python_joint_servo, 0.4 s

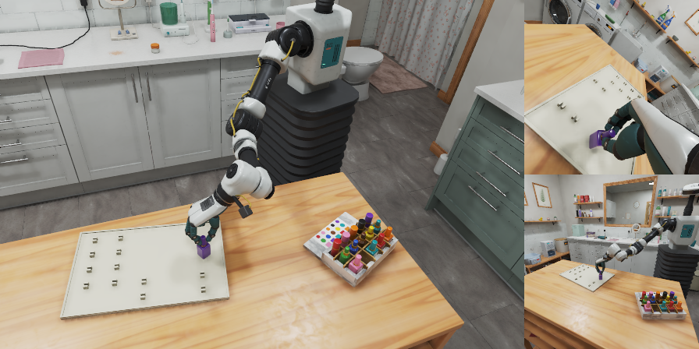R joints 29 45 61 0 -91 82, 396 -699 82, -1 -4 -100, -25 -97 4, 11, tips 16 34 125, 22 60 126, 4 59 126, -10 40 66, -22 39 59. Torso joints 386. Base. Camera 1052 -991 923, -62 45 -64, 55 83 6
arm.servo_j([0.507, 0.789, 1.067, -0.004, -1.593, 1.429])
arm.gripper.move(0.011)
arm.move_thumb(0.016, 0.034, 0.125)
arm.move_index(0.022, 0.060, 0.126)
arm.move_middle(0.004, 0.059, 0.126)
arm.move_ring(-0.010, 0.040, 0.066)
arm.move_little(-0.022, 0.039, 0.059)
torso.move(0.386)
base.move(0.000, 0.000, 0.000)

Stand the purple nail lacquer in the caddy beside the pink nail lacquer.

arm.gripper.move(0.000)
arm.move_thumb(0.016, 0.039, 0.123)
arm.move_index(0.020, 0.054, 0.124)
arm.move_middle(0.004, 0.056, 0.125)
arm.move_ring(-0.010, 0.040, 0.065)
arm.move_little(-0.021, 0.039, 0.059)
